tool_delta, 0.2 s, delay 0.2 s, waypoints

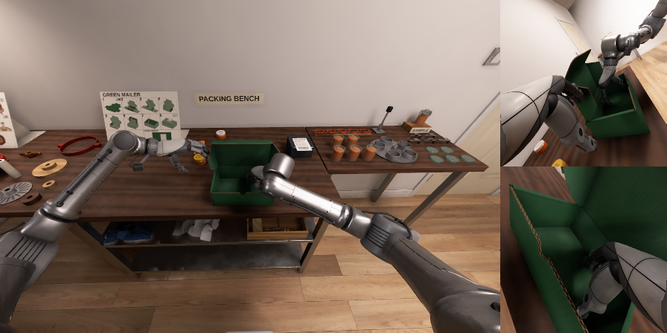R 28 589 524, 0 100 1, -53 -1 85, 84, tips 11 1 134, 25 98 136, 6 104 135, -12 102 132. L -207 449 527, 42 89 18, -82 45 -35, 84, tips 10 0 134, 24 -100 136, 6 -102 136, -12 -102 131. Base. Camera 1387, 0 66 75, 100 0 0

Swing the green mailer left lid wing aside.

R499498512501500500482t500507500i500500500m500496501r500500500 L518466519500501501501t500500500i503497500m500500500r499499500 B500500500
